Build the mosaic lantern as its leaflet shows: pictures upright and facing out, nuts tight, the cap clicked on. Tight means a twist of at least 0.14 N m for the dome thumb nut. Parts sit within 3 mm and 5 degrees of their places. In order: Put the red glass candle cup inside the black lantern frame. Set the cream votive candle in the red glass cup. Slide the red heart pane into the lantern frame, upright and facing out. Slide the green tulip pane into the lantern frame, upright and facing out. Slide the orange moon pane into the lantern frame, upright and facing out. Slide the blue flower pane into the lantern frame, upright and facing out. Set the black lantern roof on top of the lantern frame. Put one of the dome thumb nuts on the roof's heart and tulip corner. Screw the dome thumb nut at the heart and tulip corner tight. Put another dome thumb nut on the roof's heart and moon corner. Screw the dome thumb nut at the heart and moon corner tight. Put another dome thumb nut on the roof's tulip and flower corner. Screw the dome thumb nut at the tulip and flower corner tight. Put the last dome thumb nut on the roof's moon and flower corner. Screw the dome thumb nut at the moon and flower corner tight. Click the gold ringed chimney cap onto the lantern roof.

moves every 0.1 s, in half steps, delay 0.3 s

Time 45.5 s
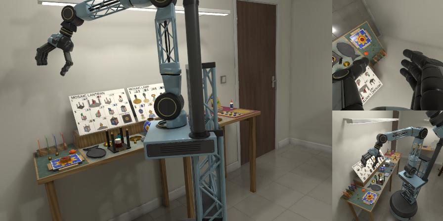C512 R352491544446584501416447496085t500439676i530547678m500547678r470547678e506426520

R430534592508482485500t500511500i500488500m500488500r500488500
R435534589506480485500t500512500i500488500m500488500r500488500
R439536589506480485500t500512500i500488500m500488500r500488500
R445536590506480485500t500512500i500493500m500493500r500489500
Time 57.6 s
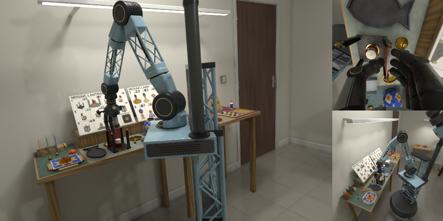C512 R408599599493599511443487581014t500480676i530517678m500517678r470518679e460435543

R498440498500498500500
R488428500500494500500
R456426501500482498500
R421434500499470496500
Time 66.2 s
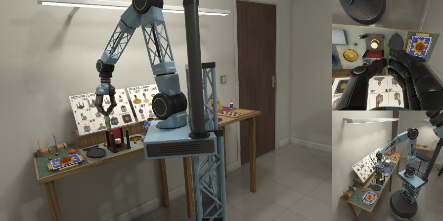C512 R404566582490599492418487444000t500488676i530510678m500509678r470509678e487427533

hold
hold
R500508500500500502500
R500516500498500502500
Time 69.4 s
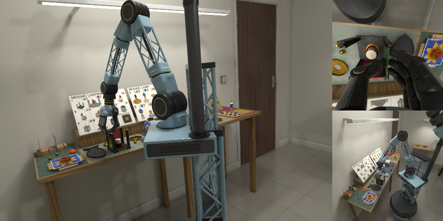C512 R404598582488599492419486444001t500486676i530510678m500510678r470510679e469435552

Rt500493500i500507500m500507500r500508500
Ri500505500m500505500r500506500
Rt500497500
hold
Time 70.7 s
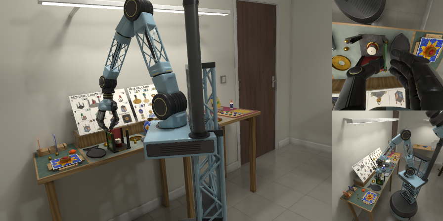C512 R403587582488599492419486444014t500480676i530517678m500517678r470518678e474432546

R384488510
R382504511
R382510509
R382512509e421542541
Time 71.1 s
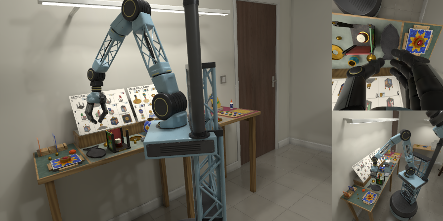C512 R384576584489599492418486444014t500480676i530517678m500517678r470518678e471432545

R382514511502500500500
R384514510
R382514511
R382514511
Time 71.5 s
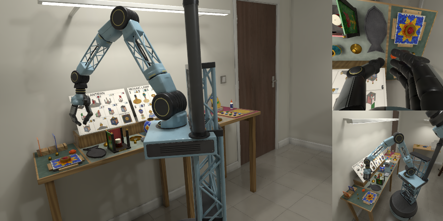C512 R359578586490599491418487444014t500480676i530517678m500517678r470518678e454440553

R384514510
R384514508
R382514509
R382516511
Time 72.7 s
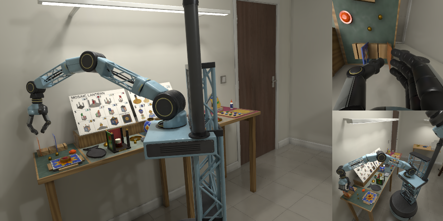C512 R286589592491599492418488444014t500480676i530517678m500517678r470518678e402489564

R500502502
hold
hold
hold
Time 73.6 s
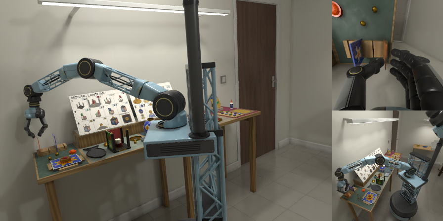C512 R282594593490599492418487444014t500480676i530517678m500517678r470518678e397498564

R500506500
hold
Rt500503500i500497500m500497500r500496500
Rt500505500i500495500m500495500r500494500
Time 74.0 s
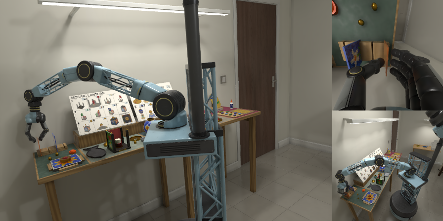C512 R282601593490599493419488443014t500480676i530517678m500517678r470518678e396502564

hold
Rt500505500i500495500m500495500r500494500
Rt500505500i500495500m500495500r500494500
Rt500505500i500495500m500495500r500494500
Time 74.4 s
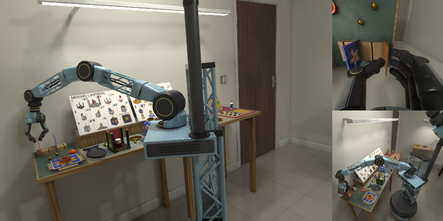C512 R282601593490599493419488443011t500482676i530515678m500515678r470515679e395502564

Rt500501500i500500499m500499500r500498499
Rt500509496i500497498m500496498r500495497
Rt500517491i500492496m500492496r500491495
Rt500523487i500489495m500489494r500488494
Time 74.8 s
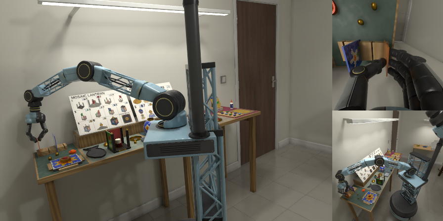C512 R282601593490599493419488443001t500486676i530510678m500510678r470510679e395502564

hold
Rt500522489i500489496m500489495r500488495
hold
hold
R500482500
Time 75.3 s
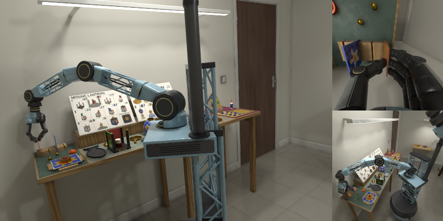C512 R282601593490599493419488443000t500488675i530509677m500509677r470509678e395502564

R500464500
R502450500
R504444499500502500500
R512430500500508498500
R524418500500514498500
R549412502497530496500
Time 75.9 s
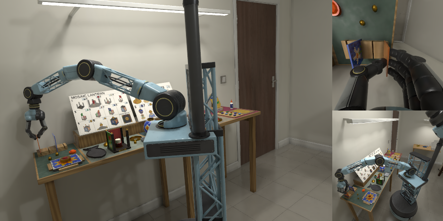C512 R282595593490599493419488443000t500488675i530509678m500509677r470509678e396499564

R573416502497546494500e558406495
R592430506497558492500e576400506
R606446503496564490500e581404501
R614462502496572490500e578408483
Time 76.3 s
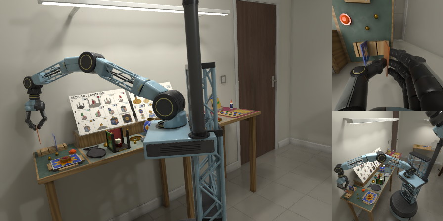C512 R287579593491599493412489454000t500488675i530509678m500509677r470509678e402487562

R620474501498576490500e576412466
R624482502498578490500
R624486504498578490500
R624488502500578490500
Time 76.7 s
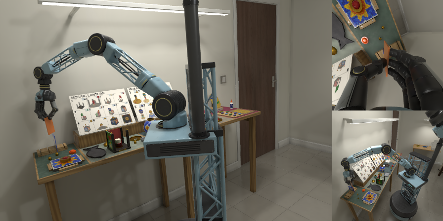C512 R309566594493600495400493500000t500488675i530509678m500509677r470509678e420466560

R624488502500580490500
R626488502501580492500
R624488502503578493500
R624486502505578493500
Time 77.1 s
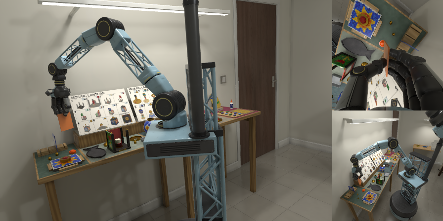C512 R336563594497600498416498555000t500488675i530509678m500509677r470509678e436449551

R624488502505580493500
R624488504505580493500
R624488504505578493500
R624488502505578495500
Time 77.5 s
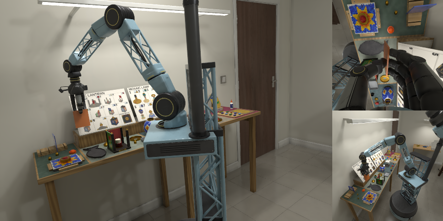C512 R363560594501600501462499592000t500488675i530509678m500509677r470509678e452438541

R624492502507578495500
R624496502509578494500
R622502503510578496500i500488495
R612516502510572496500
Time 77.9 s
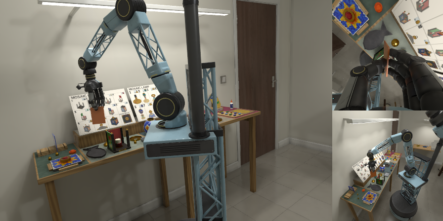C512 R390558595505600503520496598000t500488675i530509678m500509677r470509678e469431534

R598530503508562497500
R563540502506542497500
R529540502504520497500
R506528501
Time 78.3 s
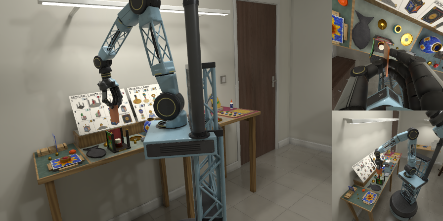C512 R416559596509599506569489571000t500488675i530509677m500509677r470509678e485427529

hold
hold
hold
hold
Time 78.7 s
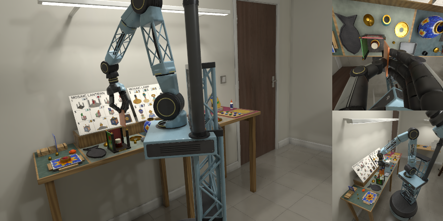C512 R424566596511599507582487556000t500488675i530509677m500509677r470509678e486427530

R500500500
hold
R500502500
hold
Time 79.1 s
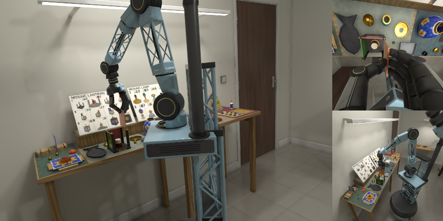C512 R424566596512599507582486556000t500488675i530509677m500509677r470509678e486427530

hold
hold
R500506500
R500516498502498498500
R498520498
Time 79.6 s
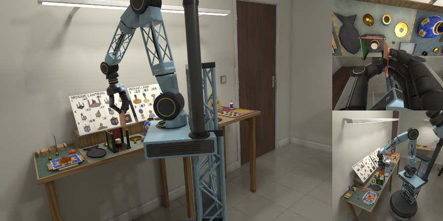C512 R424567596512599507582486556000t500488675i530509677m500509677r470509678e485427530

R498518500
R502516500
R502516500
R500510500
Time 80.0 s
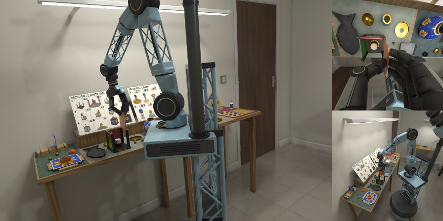C512 R424570596513599508581485557000t500488675i530509677m500509677r470509678e483428530

hold
hold
hold
hold
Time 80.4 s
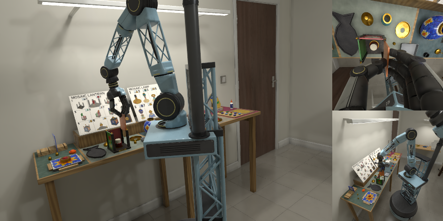C512 R424573596513599508581485557000t500488675i530509677m500509677r470509678e480428531

R500518500
R500536500
R498552500
R500558500
R502562500
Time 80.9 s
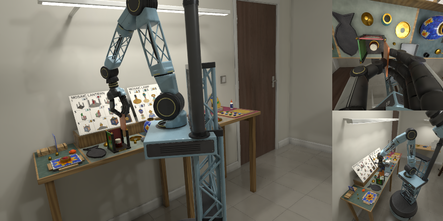C512 R424574596513599508581485557000t500488675i530509677m500509677r470509678e479429532

R500562500
R500558500
R500550500
R500536500e473512519
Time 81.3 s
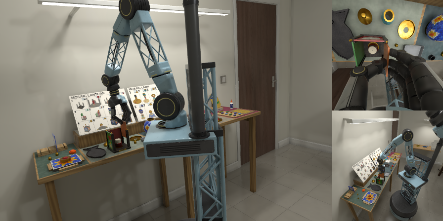C512 R424587596513599508581485557000t500488675i530509677m500509677r470509678e469431535

R500522500e486506512
Re495504505
R498502500
hold
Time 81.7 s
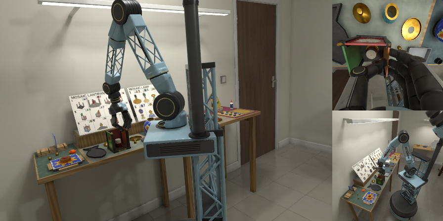C512 R424598596513599508581485557000t500488675i530509677m500509677r470509678e460435539

hold
Rt500511495i500494497m500494498r500494498
Rt500500499i500499500m500499500r500499500
Rt500499500i500501500m500501500r500501500
hold
R500502500t500499500i500501500m500501500r500501500
Ri500501500m500501500r500501500
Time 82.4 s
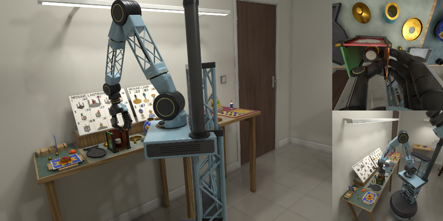C512 R424598596513599508581485557000t500486675i530510678m500510678r470509678e459435539

Rt500495500i500505500m500506500r500505500
Rt500494500i500506500m500506500r500507500
hold
R500500500t500498500
R500490500
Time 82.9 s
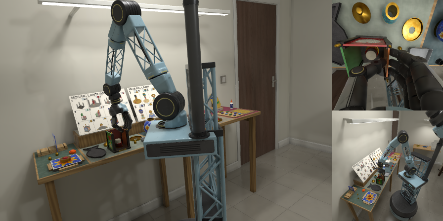C512 R424599596513599508581485557004t500485675i530512678m500512678r470512678e459435539

R500472500
R500450500
R496434499500496500500t500500501
R480426499498480498500
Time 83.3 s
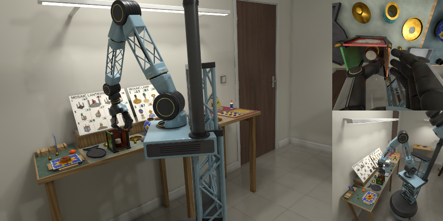C512 R424598596513599508581485557014t500480675i530517678m500517678r470517678e460435539

R453424497492454499500
R430438495490434500500
R420462495488422500500
R416484495488418500500
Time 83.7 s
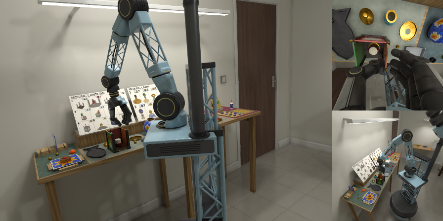C512 R423585596512599508577486562014t500480676i530517678m500517678r470518678e470431535

R412496496488416500500
R408502496490414502500
R404506497490414504500
R399508502491414506500
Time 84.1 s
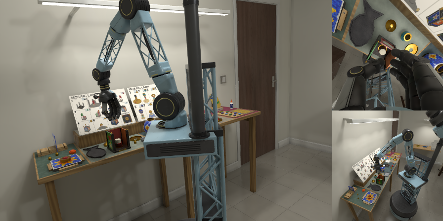C512 R406576594508600505534492594014t500480676i530517678m500517678r470518678e469431535

R393508505493414507500e453526546
R390506507495416507500
R386506512495416507500
R381508515495418509500
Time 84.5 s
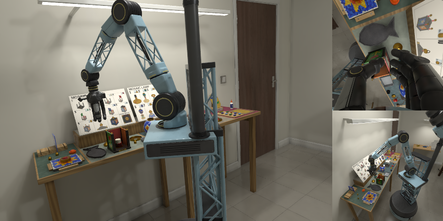C512 R385576594505600502470500595014t500480676i530517678m500517678r470518678e458436542

R381508517497422509500
R383506519497426509500
R384506521500428510500
R382508523500430510500
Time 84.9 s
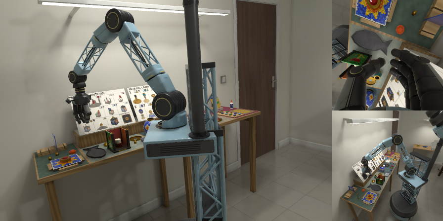C512 R361578596500600499419501559014t500480676i530517678m500517678r470518678e446444553

R382510521500430510500
R382516521502432510500
R384520523502434512500
R394530519502438512500
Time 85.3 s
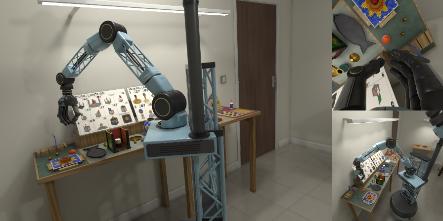C512 R335579600496600496400496508014t500480676i530517678m500517678r470518678e433456564

R407542517504446510500
R433550511503462508500
R466548505503480506500
R490534502
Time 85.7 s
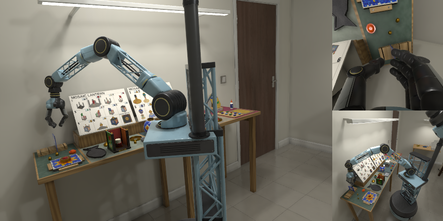C512 R311583605492599493409490460014t500480676i530517678m500517678r470518678e419474575

R500516500
hold
hold
hold
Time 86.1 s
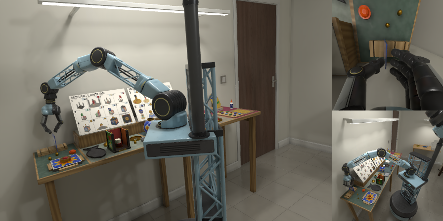C512 R302593607491599492419488443014t500480676i530517678m500517678r470518678e412485578

hold
R500514500
R500530500
R500538500
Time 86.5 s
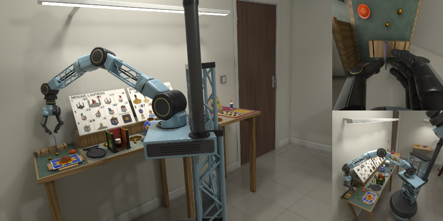C512 R302593607490599493418488443014t500480676i530517678m500517678r470518678e413485578

R498532500
R500516500
R500506500
hold
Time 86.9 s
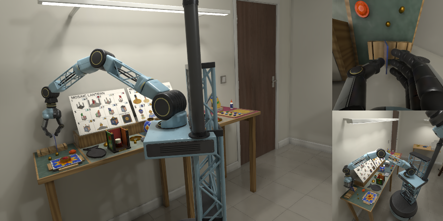C512 R302600607490599493418488443014t500480676i530517678m500517678r470518678e411487579

Rt500503500i500499500m500499500r500498500
Rt500506500i500495500m500496500r500494500
hold
Rt500506500i500495500m500495500r500494500
Rt500506500i500495500m500495500r500494500
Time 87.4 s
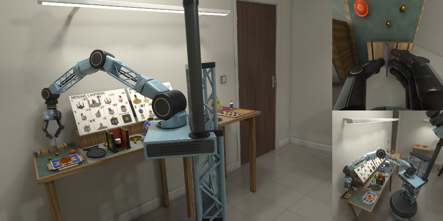C512 R302601607490599493418488443014t500480676i530517678m500517678r470518678e411488579

Rt500506500i500495500m500495500r500494500
Rt500501499i500495500m500495500r500499499
Rt500506497i500498499m500498499r500496498
Rt500515493i500494497m500494497r500492496
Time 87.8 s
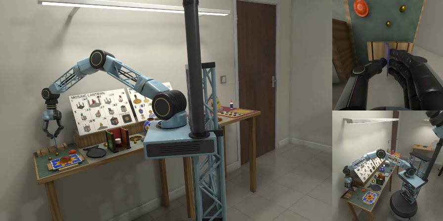C512 R302601607490599493418488443003t500486676i530512678m500512678r470512679e411488579

Rt500524488i500491495m500491495r500488495
Rt500525487i500489495m500489495r500487494
Ri500488495r500486494
Rm500488495
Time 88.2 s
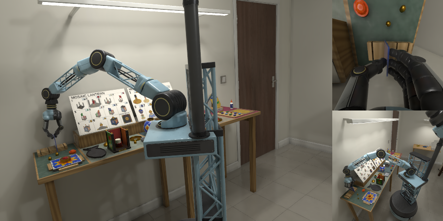C512 R302601607490599493418488443000t500488676i530510678m500510678r470510678e411488579

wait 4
R500496498
hold
hold
hold
R500484500
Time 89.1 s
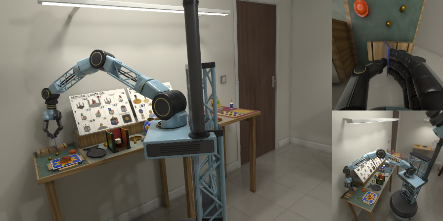C512 R302601606490599493418488443000t500489676i530510678m500510678r470510678e411488579

R502466500
R502452500498500500500
R508448499498498500500
R529442493500490498500
R557438487502478498500
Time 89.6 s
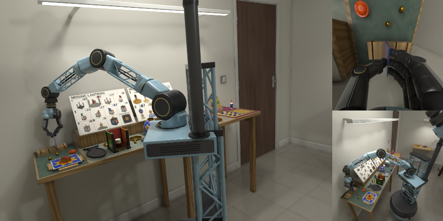C512 R302598606490599493418488443000t500489676i530510678m500510678r470510678e412486578

R584440481502468500500e573422502
R604450479502462498500e585418503
R616458475501458496500e588420496
R617464473501456496500e590426492
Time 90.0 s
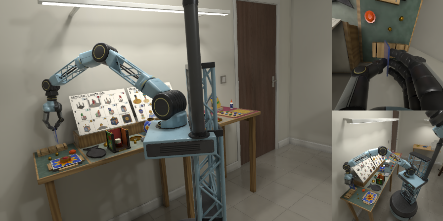C512 R308585605491599492423488437000t500489676i530510678m500510678r470510678e418477577

R619468473501456496500
R619470473499456496500
R619472471499454496500
R619472473499454496500
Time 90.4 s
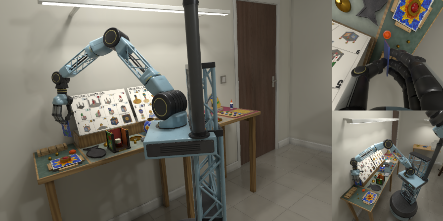C512 R331576599494599492446490417000t500489676i530510678m500510678r470510678e438460577

R619470473497456496500
R617470473497456496500
R617472473497456496500
R619472473497456496500
